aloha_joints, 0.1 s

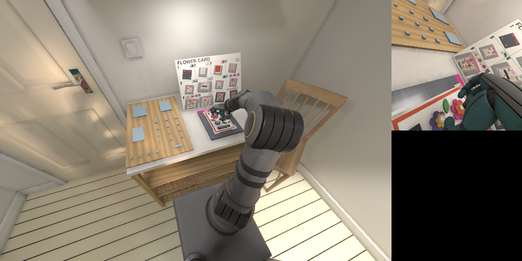R joints 48 14 19 108 42 42 -84, 480 -141 61, 4 1 -100, 91 41 4, 23, tips 13 14 91, 13 64 92, 5 37 62. Torso joints 430. Base. Head -18 50. Camera 13 135 578, 61 -20 -77, -31 -95 0
[0.843, 0.250, 0.323, 1.882, 0.738, 0.739, -1.461, 0.29, 0.013, 0.014, 0.091, 0.013, 0.064, 0.092, 0.005, 0.037, 0.062, 0.430, 0.000, 0.000, 0.000, -0.313, 0.873]

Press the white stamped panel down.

[0.819, 0.178, 0.316, 1.953, 0.760, 0.637, -1.337, 0.29, 0.013, 0.014, 0.091, 0.013, 0.064, 0.092, 0.005, 0.037, 0.061, 0.430, 0.000, 0.000, 0.000, -0.311, 0.873]
